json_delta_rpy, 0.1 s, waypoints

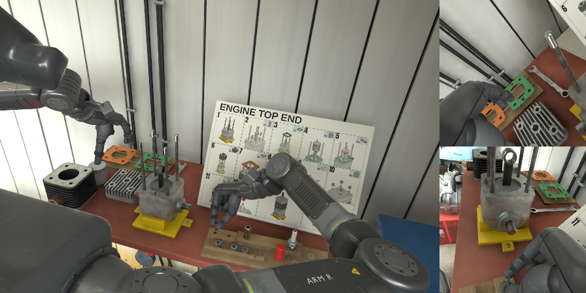R 468 -169 51, -41 23 -88, 50 87 0, 0, tips 16 36 125, 16 54 126, 7 44 67, -10 41 59, -22 41 54. L 504 127 173, 0 0 -100, -99 17 0, 96, tips 15 10 124, 24 -104 125, 6 -104 125, -10 -40 66, -22 -39 60. Base. Camera -107 -326 633, 82 23 -52, 30 -95 5

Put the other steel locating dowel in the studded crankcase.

{"right": {"position": {"x": 11.9, "y": 16.4, "z": 15.7}, "rotation": {"roll": 0.1, "pitch": -0.1, "yaw": 0.4}, "thumb": {"thumb_x": 0.3, "thumb_y": 7.3, "thumb_z": -1.7}, "index": {"index_x": 0.8, "index_y": -6.8, "index_z": -2.0}, "middle": {"middle_x": 0.0, "middle_y": -0.8, "middle_z": 0.7}, "ring": {"ring_x": 0.0, "ring_y": 0.1, "ring_z": 0.7}, "little": {"little_x": 0.9, "little_y": -0.7, "little_z": 0.7}}, "left": {"position": {"x": -0.2, "y": 0.2, "z": 0.1}, "rotation": {"roll": -0.1, "pitch": 0.0, "yaw": 0.8}, "grip": 0.99, "thumb": {"thumb_x": 0.1, "thumb_y": -0.1, "thumb_z": -0.4}, "index": {"index_x": -0.9, "index_y": 0.0, "index_z": 0.2}, "middle": {"middle_x": 0.0, "middle_y": -0.1, "middle_z": -0.1}, "ring": {"ring_x": -0.1, "ring_y": -0.1, "ring_z": -1.8}, "little": {"little_x": 0.7, "little_y": 0.1, "little_z": -0.5}}, "base": {"forward": -0.2, "left": -0.1, "turn_left": 0.0}}
